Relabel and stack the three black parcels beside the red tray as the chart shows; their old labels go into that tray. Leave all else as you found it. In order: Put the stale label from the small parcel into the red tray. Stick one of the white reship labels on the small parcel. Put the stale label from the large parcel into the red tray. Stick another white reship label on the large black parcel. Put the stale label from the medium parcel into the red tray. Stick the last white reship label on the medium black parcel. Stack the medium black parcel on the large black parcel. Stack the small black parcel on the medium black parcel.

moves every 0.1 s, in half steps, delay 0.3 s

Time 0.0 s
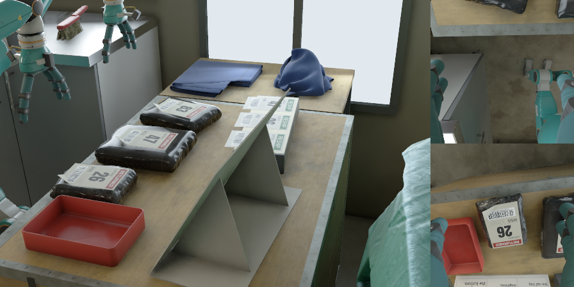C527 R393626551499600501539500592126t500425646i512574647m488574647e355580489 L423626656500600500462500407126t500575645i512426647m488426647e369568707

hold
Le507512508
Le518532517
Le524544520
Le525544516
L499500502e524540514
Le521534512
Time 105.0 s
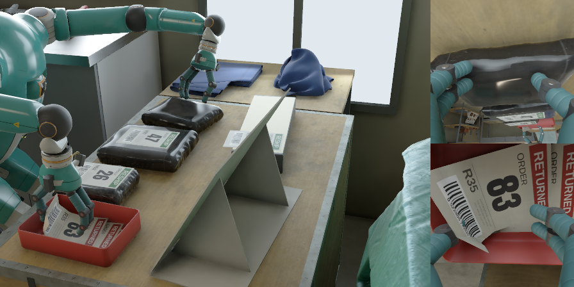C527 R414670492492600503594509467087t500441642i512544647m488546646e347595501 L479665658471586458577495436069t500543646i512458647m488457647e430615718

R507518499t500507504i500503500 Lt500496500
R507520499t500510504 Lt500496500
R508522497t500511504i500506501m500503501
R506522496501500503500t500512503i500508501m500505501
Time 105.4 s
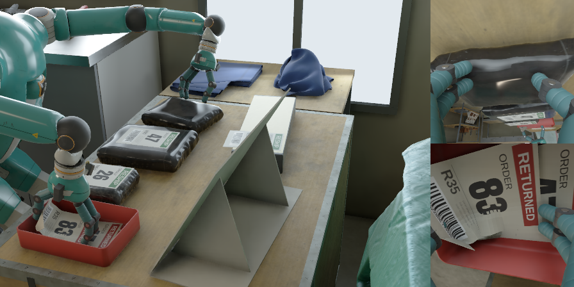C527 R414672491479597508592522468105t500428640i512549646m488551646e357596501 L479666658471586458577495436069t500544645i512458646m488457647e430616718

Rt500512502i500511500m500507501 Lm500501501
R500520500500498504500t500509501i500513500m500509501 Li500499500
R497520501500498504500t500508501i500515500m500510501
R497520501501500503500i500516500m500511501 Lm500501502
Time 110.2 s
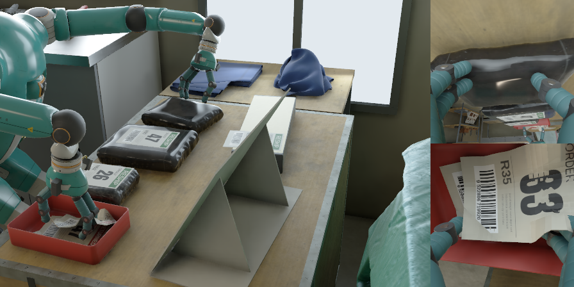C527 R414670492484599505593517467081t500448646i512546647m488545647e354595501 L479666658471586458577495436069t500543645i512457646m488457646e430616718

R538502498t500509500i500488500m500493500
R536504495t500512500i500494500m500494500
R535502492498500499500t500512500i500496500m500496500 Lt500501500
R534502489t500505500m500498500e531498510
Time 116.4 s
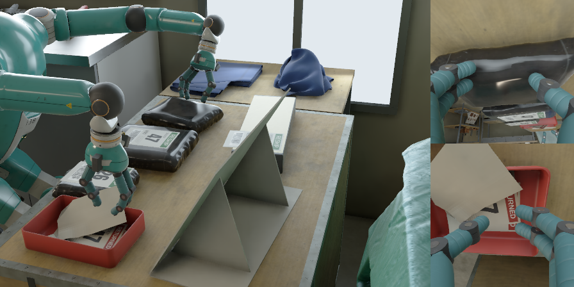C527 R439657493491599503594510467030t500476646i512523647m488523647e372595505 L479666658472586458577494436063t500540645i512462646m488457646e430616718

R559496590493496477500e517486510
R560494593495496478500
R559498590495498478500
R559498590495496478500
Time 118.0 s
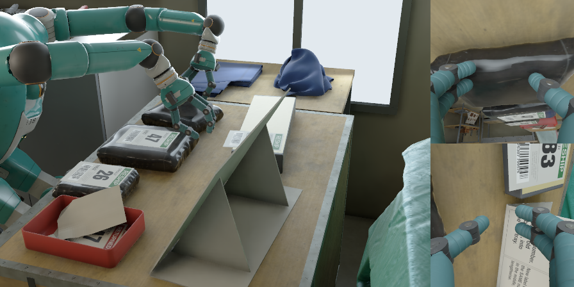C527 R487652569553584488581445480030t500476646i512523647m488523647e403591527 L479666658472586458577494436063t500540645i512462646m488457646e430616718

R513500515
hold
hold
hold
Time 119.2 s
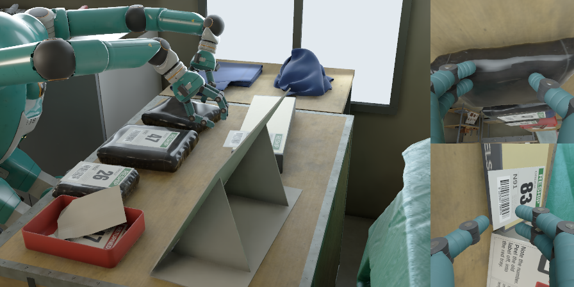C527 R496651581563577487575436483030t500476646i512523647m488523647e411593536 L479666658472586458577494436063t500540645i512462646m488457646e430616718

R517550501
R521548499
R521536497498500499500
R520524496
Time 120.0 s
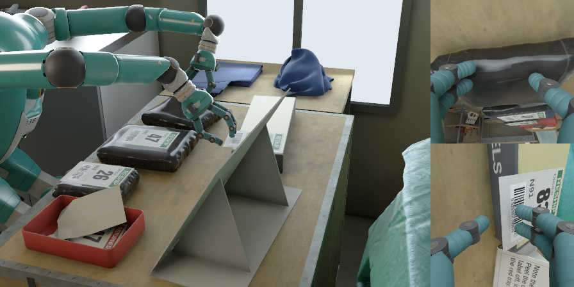C527 R501664581563576485574435483030t500476646i512523647m488523647e414599539 L479666658472586458577494436063t500540645i512462646m488457646e430616718

R509502500t500504500i500495500m500495500
R514500498t500505500i500494500
R514500498t500505500i500494500m500494500
R514498498t500505500i500494500m500494500
R512498499t500505500i500494500m500494500
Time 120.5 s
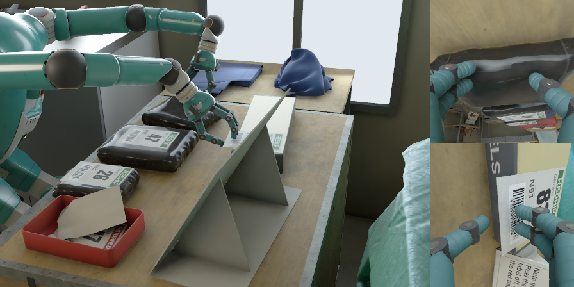C527 R503665581563576485574435483028t500477646i512522647m488522647e415600540 L479666658472586458577494436063t500540645i512462646m488457646e430616718

R510496498t500505500i500494500m500494500
R507494499t500505500i500494500m500494500
R507494499t500505500i500494500m500494500
R505494498t500505500i500494500m500494500
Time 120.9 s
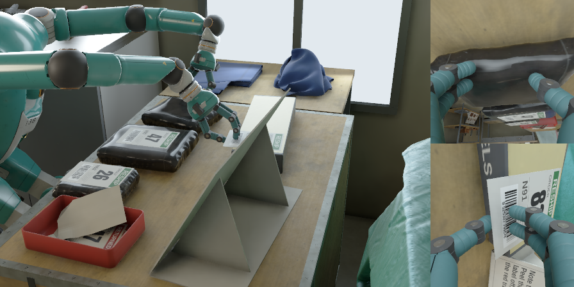C527 R505664580563576485575436483014t500483645i512515647m488515647e416600541 L479666658472586458577494436063t500540645i512462646m488457646e430616718

R505494498t500505500i500495500m500494500
R505494498t500505500i500496499
R504496500t500503498i500496498m500497498
R507490499t500508495i500492496m500493496
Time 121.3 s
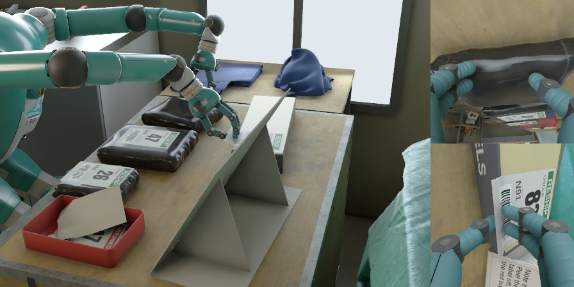C527 R506662580563576485574435483001t500489646i512508647m488508647e416599541 L479666658472586458577494436063t500540645i512462646m488457646e430616718

R507482499t500513492i500488494m500489494
R510468498t500515493e496480503
R515456496499500497500t500514493m500489495e497476505
R522438495499500493500e496474505 L498534499
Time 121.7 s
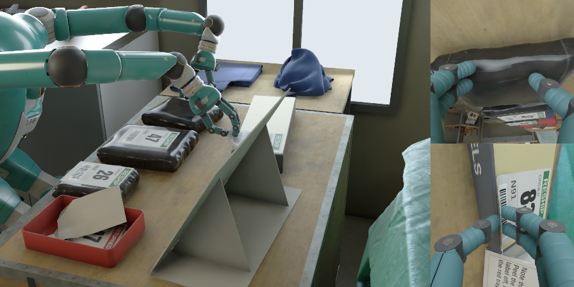C527 R506660580563576485574435483000t500491645i512506647m488506647e416599541 L479666658472586458577494436063t500540645i512462646m488457646e430616718

R527422495498500486500t500514493i500489495e495476502
R529420494498500486500e496474505
R528424493497500488500e495472506
R514422498498500490500
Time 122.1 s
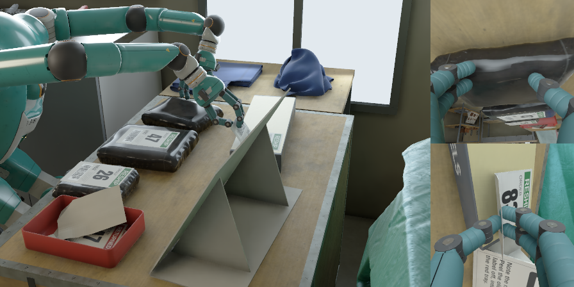C527 R509654579564576485574435484000t500492645i512505647m488505646e415595542 L479666658471586458577494436063t500540645i512461646m488457646e430616719

R503430499498500495500
R497442501
R496462500
R497482501
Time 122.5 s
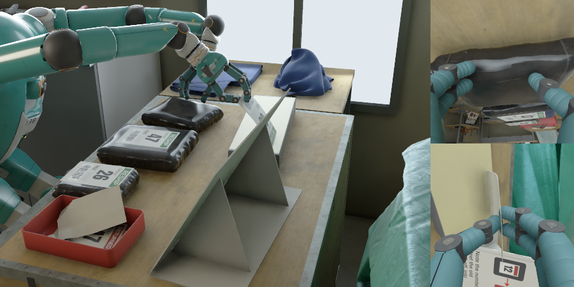C527 R514636578571568484567427485000t500492645i512504646m488504646e414589543 L479666658472586458577494436064t500540645i512461646m488457646e430616718

hold
R504504500
hold
hold
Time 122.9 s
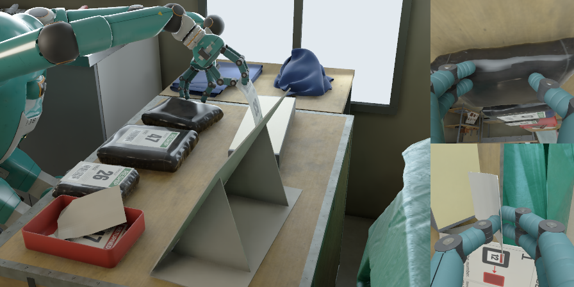C527 R513624578572567484565426485000t500492645i512504646m488504646e412585543 L479666658472586458577494436064t500540645i512461646m488457646e430616718

hold
R495504515501502503500
R483504536502506505500
R469502561505510509500e512480536
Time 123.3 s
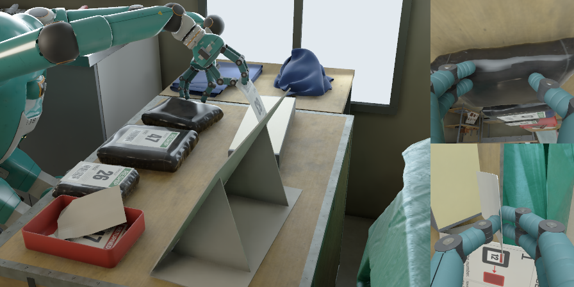C527 R513624578572567484565426485000t500492645i512504646m488504646e412585543 L479666658472586458577494436064t500540645i512461646m488457646e430616718

R459504578506514512500
R455504587505516513500
R452504592506516516500
R449504593506516516500
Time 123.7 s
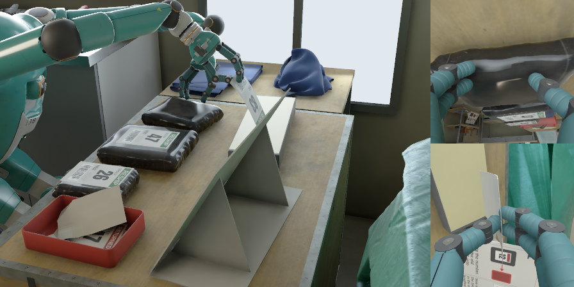C527 R509624585569570482567428481000t500492645i512504646m488504646e414584547 L479666658472586458577494436064t500540645i512461646m488457646e430616718

R450504592507516514500e512484572
R450504592507516514500e509484575
R450504592506516516500e507490579
R451506590506516516500e506496580
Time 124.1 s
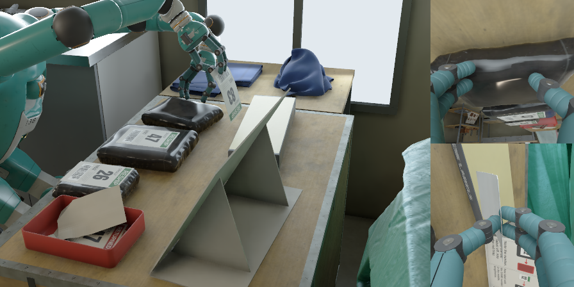C527 R499624602561576478571436472000t500492645i512504646m488504646e417581560 L479666658472586458577494436064t500540645i512461646m488457646e430616718

R454512582505514513500e504500575
R467528562505510509500
R478544538502506505500
R481552522
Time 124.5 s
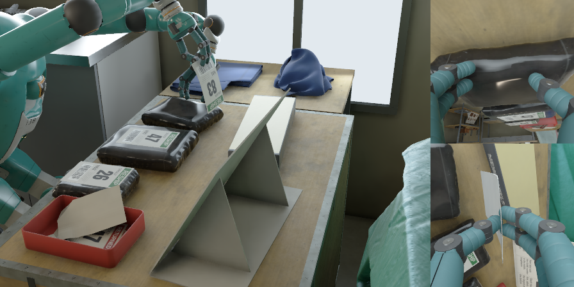C527 R485625624548584474574446459000t500492645i512504646m488504646e419578577 L479666658472586458577494436064t500540645i512461646m488457646e430616718

R477546520
R470540521502500501500
R465534523503500504500
R464532525504500506500
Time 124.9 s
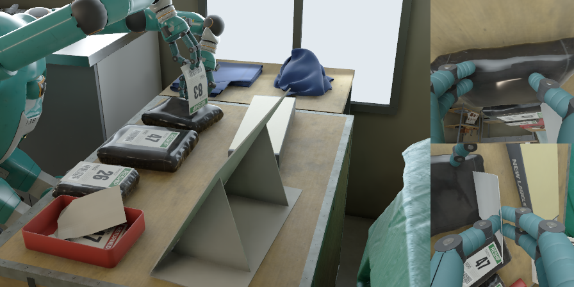C527 R478632634543586473573450454000t500492645i512504646m488504646e420581584 L479666658472586458577494436064t500540645i512461646m488457646e430616718

R466534526505500509500
R469538523508500515500e504512502
R474540519512500521500
R477542516517500526500
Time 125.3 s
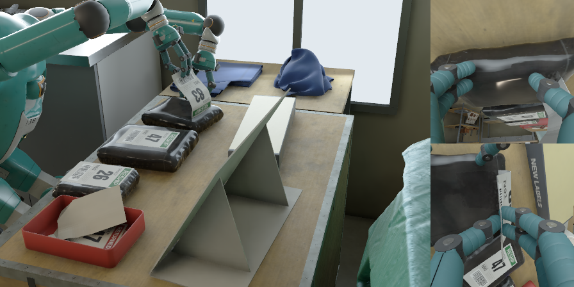C527 R472638638542587474574451454000t500492645i512504646m488504646e421584585 L479666658472586458577494436064t500540645i512461646m488457646e430616718

R483542512519500531500
R489540508520500532500
R493540506520500532500
R496538503520500532500
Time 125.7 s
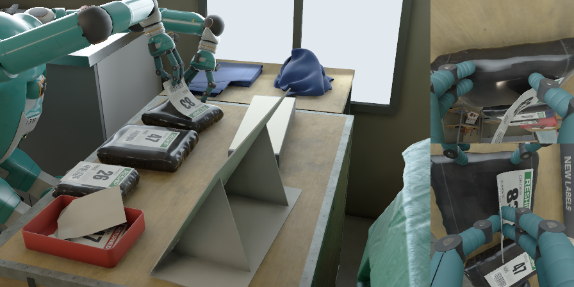C527 R463647644528594482580466450000t500492645i512504646m488504646e423588585 L479666658472586458577494436064t500540645i512461646m488457646e430616718

R499538502519500531500
R502536501516500527500
R502530501514500522500
R503518499509500513500
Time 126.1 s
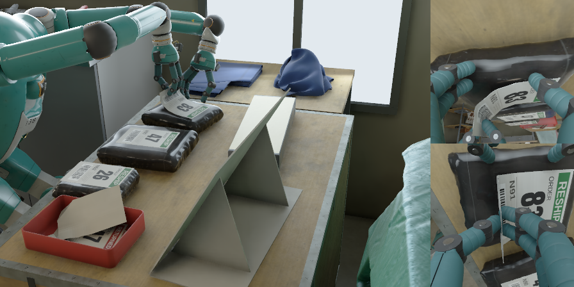C527 R460655645508600495584490447000t500492645i512504646m488504646e425597581 L479666658472586458577494436064t500540645i512461646m488457646e430616718

hold
hold
Rt500511495i500492496m500493497
R503504499t500504498i500497499m500498499
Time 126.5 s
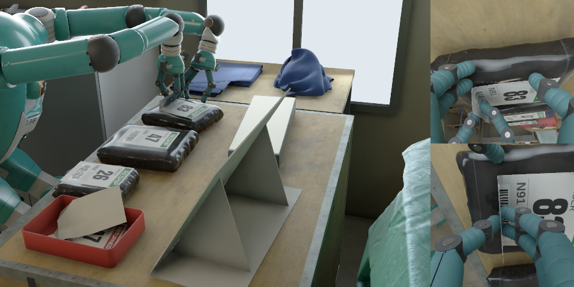C527 R460661646490599507584512447000t500492645i512505646m488504646e426604580 L479666658471586458577494436064t500540645i512461646m488457646e430616718

R505504498499500502500t500499500i500501500m500501500
R506504496500500504500t500498500i500502500m500502500
R506504496502500505500t500497500i500503500m500503500
R508506497502500505500t500496500i500505500m500504500
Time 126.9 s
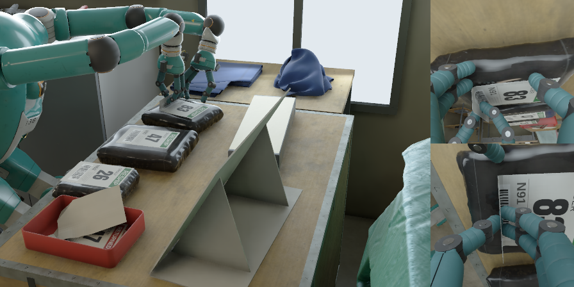C527 R460661646490599507584513448000t500492645i512505646m488505646e426604580 L479666658472586458577494436064t500540645i512461646m488457646e430616718

R508506497502500505500t500486500i500513500m500513500
R508506497505500504500t500476499i500521500m500521500
R506508496505500504500t500468498i500524500m500525500
R506508496502500505500t500472498
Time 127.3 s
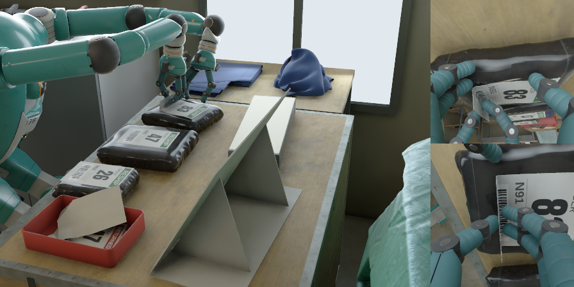C527 R460661646487599508584515448001t500489645i512507646m488507646e426605581 L479666658472586458577494436064t500540645i512461646m488457646e430616718

R506508496502500505500t500480498
R508508497503500504500t500500501i500506500m500505500
R511512496503500504500t500508502i500501500m500500501
R511514496502500505500t500516501i500496500m500496500
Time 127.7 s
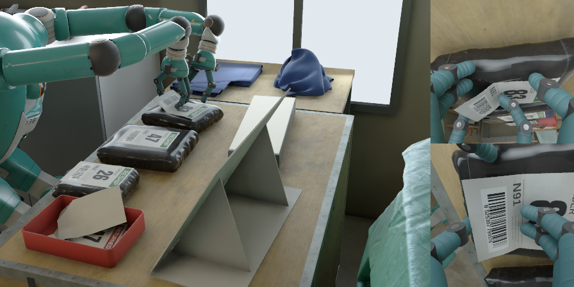C527 R461662645483598510583520448057t500457644i512531646m488531646e426606581 L479666658472586458577494436064t500540645i512461646m488457646e430616718

R509516495501500503500t500518499i500493499m500493499
R508520497498500499500t500504500i500507501m500507501
R505522498t500498501i500510502m500511502
R505522498498498499500i500513503m500514503
